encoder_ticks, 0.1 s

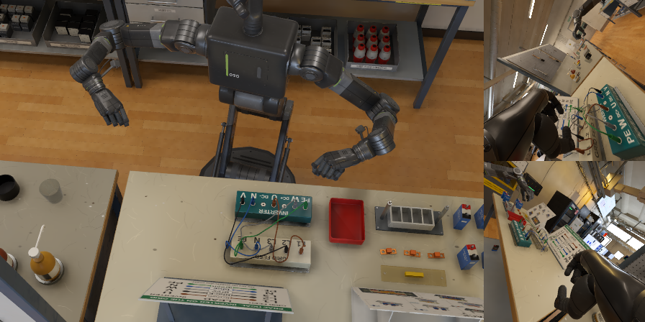R joints -20 70 40 113 121 -67 -44, 356 -350 253, 24 34 -91, 52 74 42, 10, tips 18 29 107, 17 65 108, 6 43 74, -10 40 66, -21 39 60. L joints -11 54 36 118 111 -72 -64, 361 340 230, 51 -28 -81, -25 85 -45, 14, tips 17 -26 106, 17 -67 108, 7 -43 74, -10 -40 66, -21 -39 60. Torso joints 369. Base. Camera 1265 312 1716, -51 -14 -85, -27 96 1
1816,2843,2500,3339,3420,1287,1546,10,18,29,107,17,65,108,6,43,74,-10,40,66,-21,39,60,1922,2666,2463,3390,3311,1231,1322,14,17,-26,106,17,-67,108,7,-43,74,-10,-40,66,-21,-39,60,369,0,0,2048

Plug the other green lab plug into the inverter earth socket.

1815,2841,2499,3339,3419,1288,1544,10,18,28,107,17,66,108,6,43,73,-10,40,66,-21,39,60,1919,2729,2457,3370,3331,1236,1441,14,17,-25,106,17,-67,108,6,-43,73,-10,-40,66,-21,-39,60,370,0,0,2048
